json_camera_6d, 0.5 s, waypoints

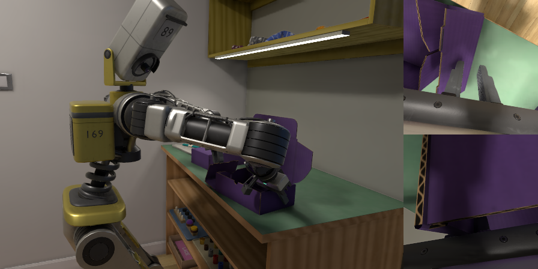R 270 216 949, 51 73 46, -54 -15 83, 9. L 73 132 1202, 14 99 -10, -52 16 84, 23. Base. Camera 400, 2 -99 -17
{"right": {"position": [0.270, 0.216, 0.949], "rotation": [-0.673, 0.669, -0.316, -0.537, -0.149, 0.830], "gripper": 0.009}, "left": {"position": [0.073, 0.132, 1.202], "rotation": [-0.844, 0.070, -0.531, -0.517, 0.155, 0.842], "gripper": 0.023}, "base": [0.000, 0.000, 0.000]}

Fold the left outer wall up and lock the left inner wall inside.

{"right": {"position": [0.270, 0.224, 0.952], "rotation": [-0.663, 0.686, -0.300, -0.536, -0.156, 0.829], "gripper": 0.007}, "left": {"position": [0.104, 0.123, 1.154], "rotation": [-0.844, 0.070, -0.532, -0.478, 0.351, 0.805], "gripper": 0.064}, "base": [0.000, 0.000, 0.000]}
